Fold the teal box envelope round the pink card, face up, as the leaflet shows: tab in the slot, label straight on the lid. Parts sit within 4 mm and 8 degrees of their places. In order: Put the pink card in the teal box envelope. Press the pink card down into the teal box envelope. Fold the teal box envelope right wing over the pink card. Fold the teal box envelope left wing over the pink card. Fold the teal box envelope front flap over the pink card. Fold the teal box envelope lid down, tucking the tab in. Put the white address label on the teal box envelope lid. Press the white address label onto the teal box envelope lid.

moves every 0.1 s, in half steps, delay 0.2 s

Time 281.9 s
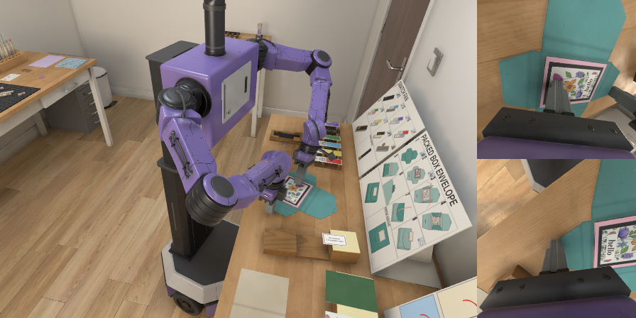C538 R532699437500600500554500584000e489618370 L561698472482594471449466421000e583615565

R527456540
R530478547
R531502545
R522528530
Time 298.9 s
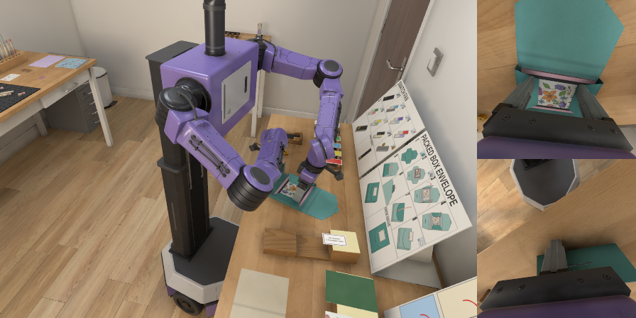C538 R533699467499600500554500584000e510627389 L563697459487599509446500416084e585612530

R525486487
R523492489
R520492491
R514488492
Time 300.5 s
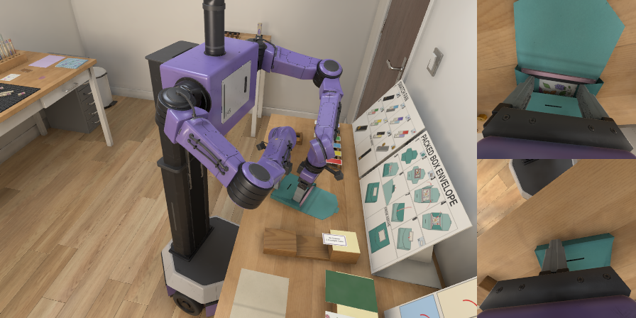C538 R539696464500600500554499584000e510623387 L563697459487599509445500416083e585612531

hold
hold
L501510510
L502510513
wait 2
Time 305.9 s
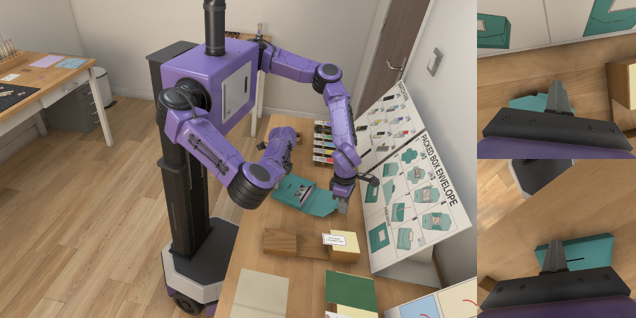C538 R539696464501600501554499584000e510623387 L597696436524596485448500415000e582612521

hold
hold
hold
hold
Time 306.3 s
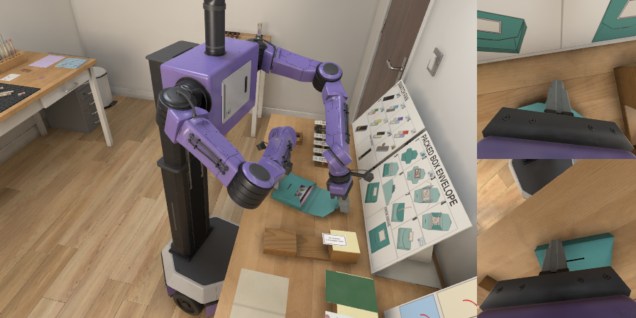C538 R539696464501600500554499584000e510623387 L598698437529594482448500415000e583612524

hold
L503502499
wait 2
L496500502
L491500506
L488498509
L488498509
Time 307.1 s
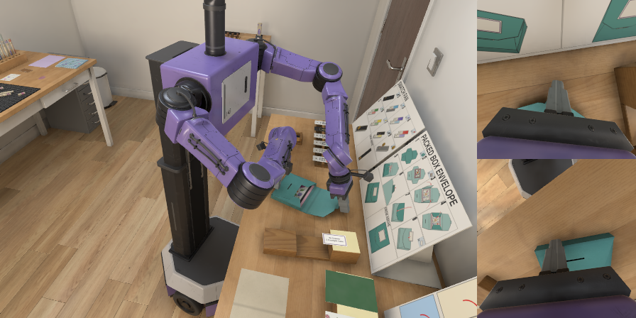C538 R539696464501600500554499584000e510623387 L597698438529594482448500415000e583612524

L485500509
L479504511
L474506515
L477506511
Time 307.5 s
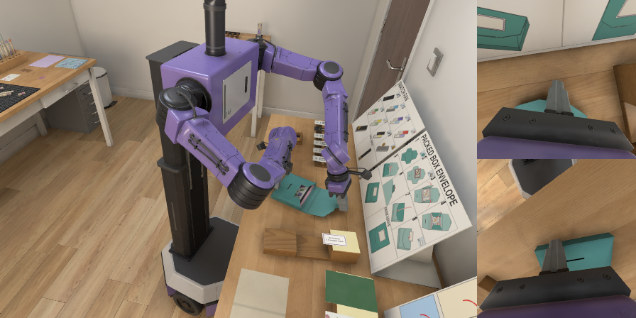C538 R539696464500600501554499584000e510623387 L595697439530594482448500415000e584611526

L485508509
L483514508
L482514510
R504510498 L481514507
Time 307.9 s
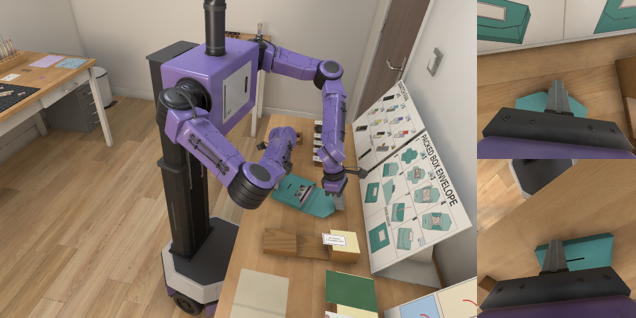C538 R539696464500600501554499584000e510623387 L594698440531593481448500414000e584611527

L482512506
hold
hold
hold
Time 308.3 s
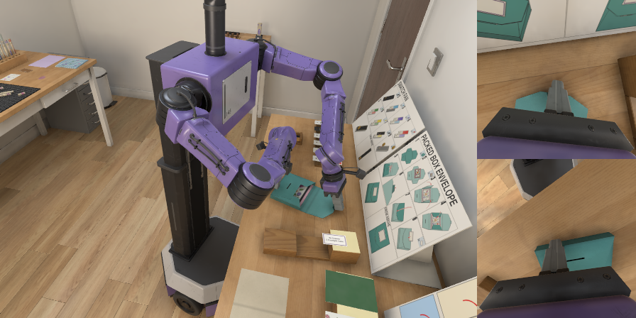C538 R539696464499600501554500584000e510623387 L594699441532593481448500414000e584612527

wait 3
L483502504
L485482502
L488462497503502507500
L495462481506502513500
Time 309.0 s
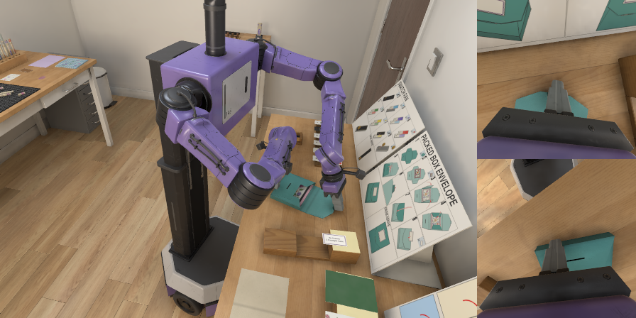C538 R538696464499600501554500584000e510623387 L594697441532593481448500414000e584612527

L503480464510500518500
L505514461512500522500
L503540469512500522500
L497542482508500517500
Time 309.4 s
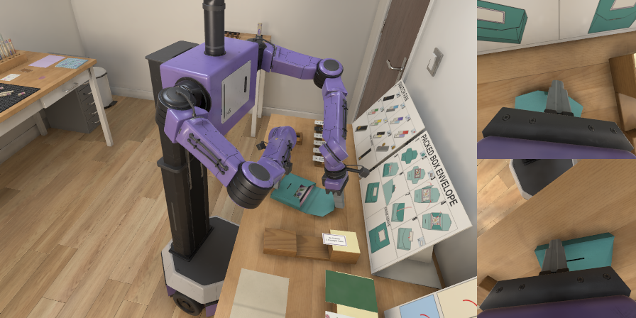C538 R539696464500600500554500584000e510623387 L593694437525596485448500415000e583610523

L498528492
hold
hold
hold
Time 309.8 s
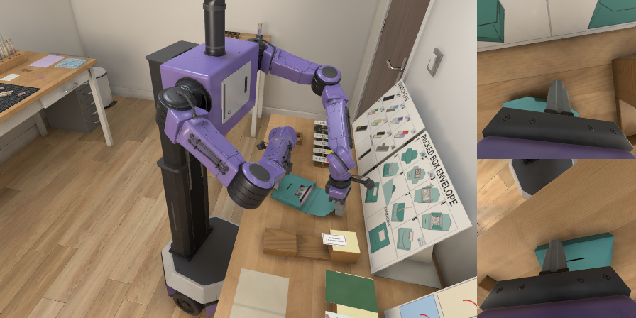C538 R539696464500600500554500584000e510623387 L593699435518598489448500415000e581614518

hold
L508482514494500487500
L513466529487500475500
L510462534486500477500
L504474528491500485500
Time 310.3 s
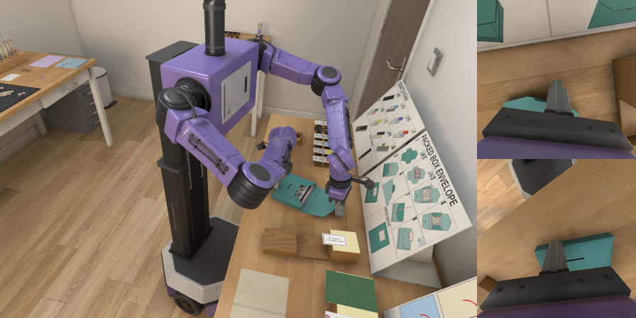C538 R539696464500600501554499584000e510623387 L593697436523596486448500415000e582612521

L496490518
L492506514
L492516509
L493522507
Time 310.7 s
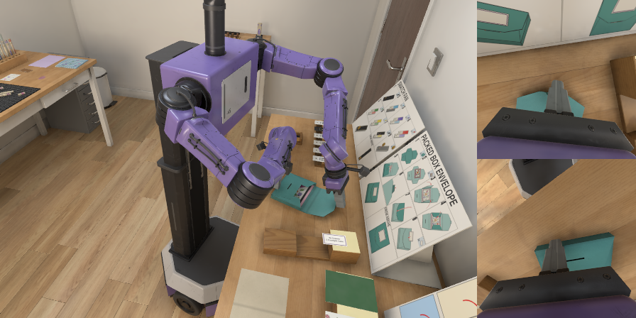C538 R539696464500600500554500584000e510623387 L593694440529594482448500415000e584609527

L493524503
L496524502
L497520501
L500516500
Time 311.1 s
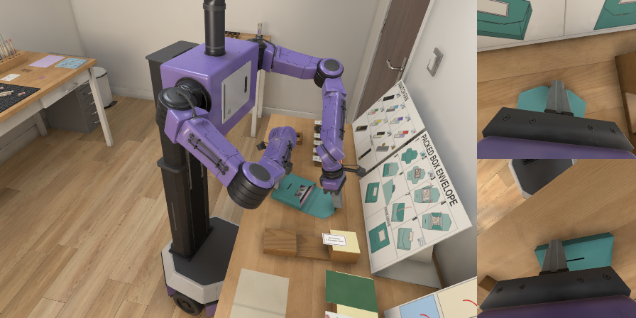C538 R539696464500600500554500584000e510623387 L592697441529594482448500415000e584611527

L500516500
hold
hold
hold
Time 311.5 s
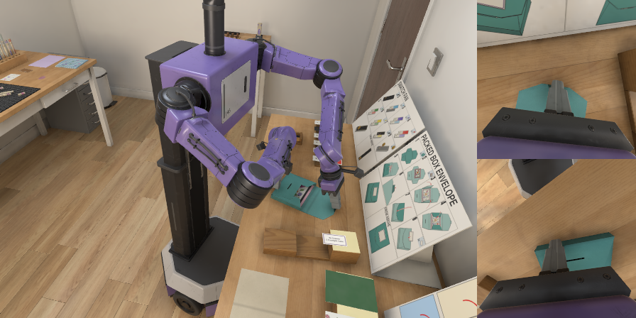C538 R539696464501600500554500584000e510623387 L591698442529594482448500415000e584611527

R501510498
hold
hold
hold
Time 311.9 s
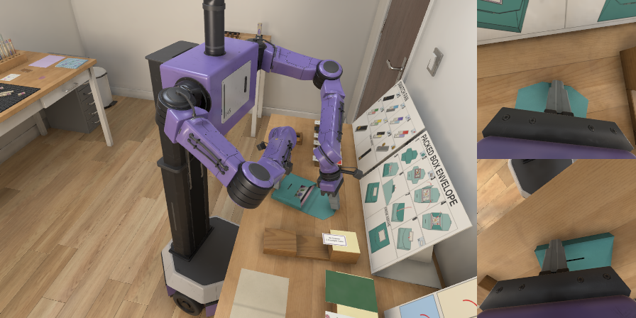C538 R540696464501600500554499584000e510623387 L591699442529594483448500415000e584611527

hold
L509500496
L509474494
L509448489
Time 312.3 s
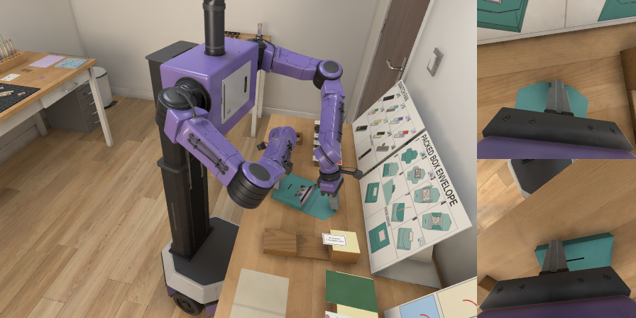C538 R540696464501600500554499584000e510623387 L591699442529594483448500415000e584611527

L516448474503500507500
L519472462507500511500
L512516461510500518500
L502550471512500519500
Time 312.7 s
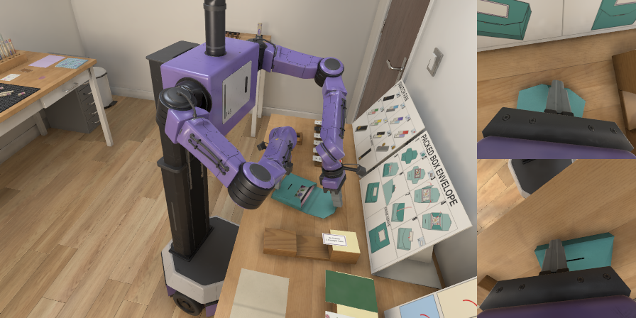C538 R540696464501600500554499584000e510623387 L592692440528595483448500415000e584608525

L496552483509500515500
L497536493
L499516497
hold
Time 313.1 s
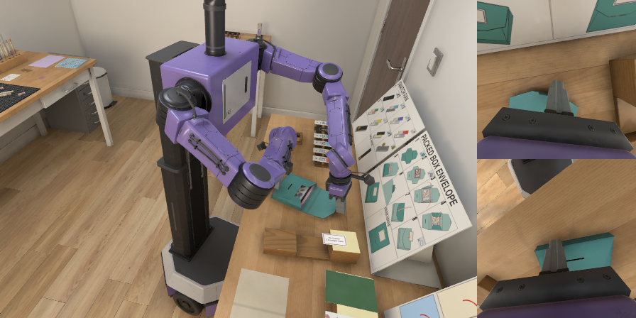C538 R540696464501600500554499584000e510623387 L593698435519598489448500415000e581613518

hold
hold
L509488512491500488500
L514476523486500477500
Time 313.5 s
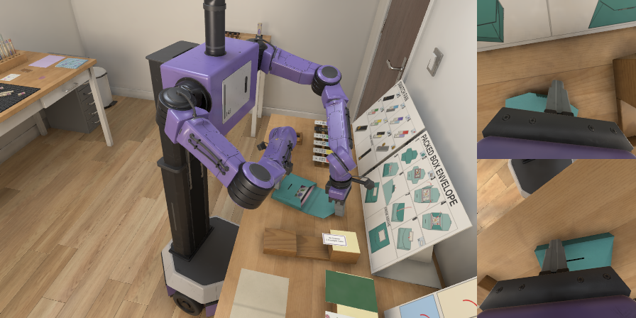C538 R540696464501600500554499584000e510623387 L593699435518598489448500415000e581613518

L514472527486500477500
L507482523491500485500
L499496516
L495508511
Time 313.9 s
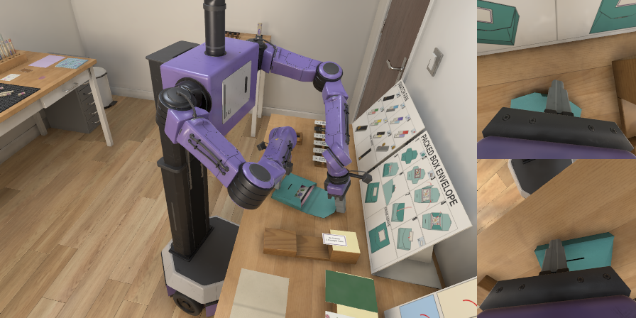C538 R540696464501600500554499584000e510623387 L594696438527595483448500415000e584610524

L491512506
L491514506
L489514507
L490512505
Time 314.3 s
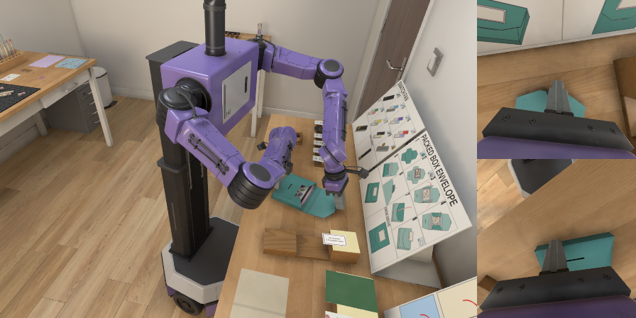C538 R540696464501600500554499584000e510623387 L594697440530594482448500415000e584610526

L492512505
L496512502
hold
hold
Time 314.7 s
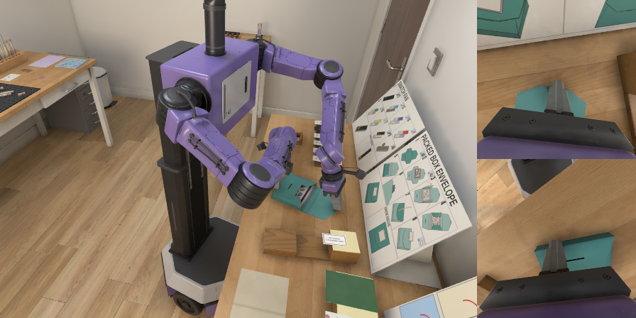C538 R540696464501600500554499584000e510623387 L592699441529594482448500415000e584611526

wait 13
L500500500
L501478498
L501458494
L512456477503500507500
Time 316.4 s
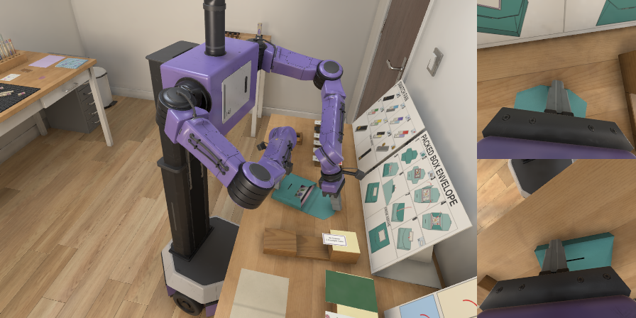C538 R540696464501600500554499584000e510623387 L592699441529594482448500415000e584611526

L517476461508500514500
L513512459512500519500
L503542469511500521500
L494544482508500514500
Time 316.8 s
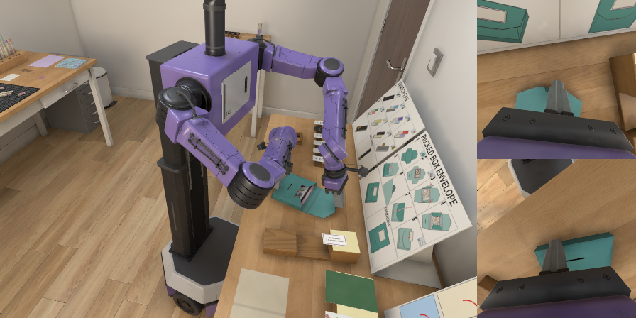C538 R540696464501600500554499584000e510623387 L593693437526595485448500415000e583609522

L495530492
hold
hold
hold
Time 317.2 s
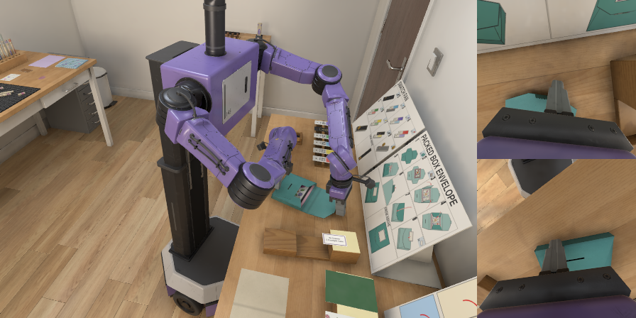C538 R540696464501600500554499584000e510623387 L593699434518598489448500415000e581613518

hold
L494502506501500503500
L487502510502500504500
L485496512505500508500
L484482511505500510500
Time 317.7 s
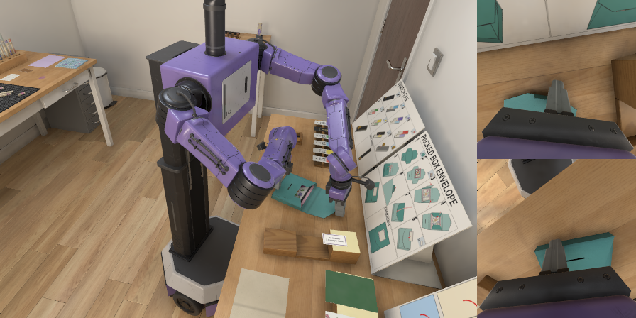C538 R540696464501600500554499584000e510623387 L592699435517598489448500415000e581613518

L474452515509500515500
L459424524512500519500
L439414535514500523500
L421424545515500526500
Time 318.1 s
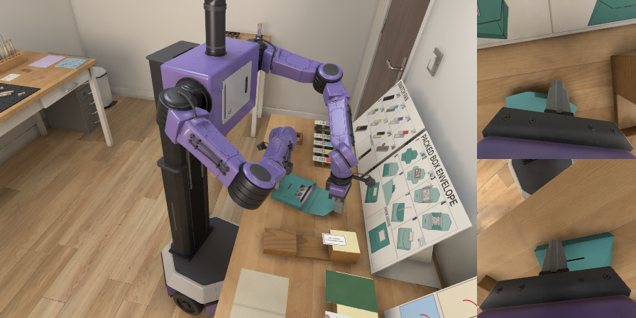C538 R539696464500600500554499584000e510623387 L589691437511599493448500415000e582609519

L409452552512500522500
L407482556
L432522542
L463556522
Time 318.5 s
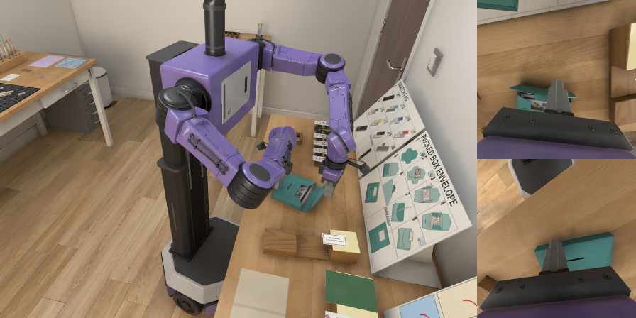C538 R539696464501600500554499584000e510623387 L575683445501600499448500414000e584603524

L492584505
L509594494
L514580492500500500500
L511558493
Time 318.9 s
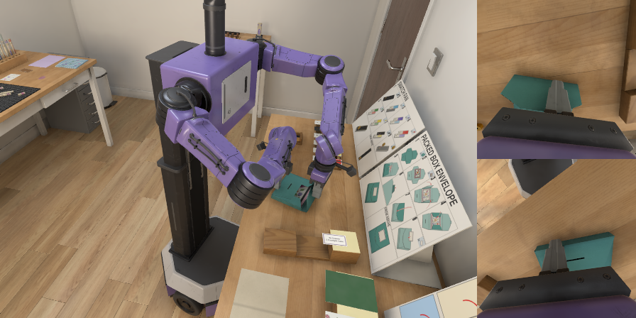C538 R539696464501600500554499584000e510623387 L573693447500600500448500414000e584608524

L503532499
L493514503
L492502505
L492494505
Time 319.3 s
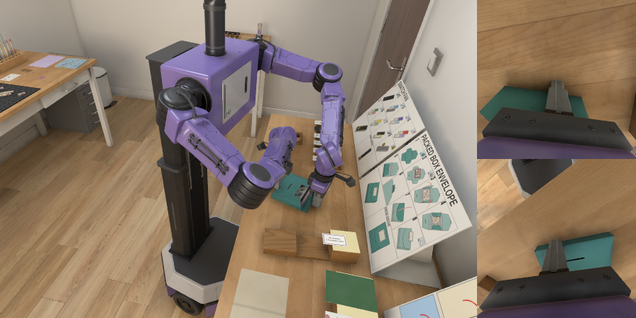C538 R539696464501600500554499584000e510623387 L574700446500600500448500414000e583612523

L490486505
L486480508
L482478510
L478480512
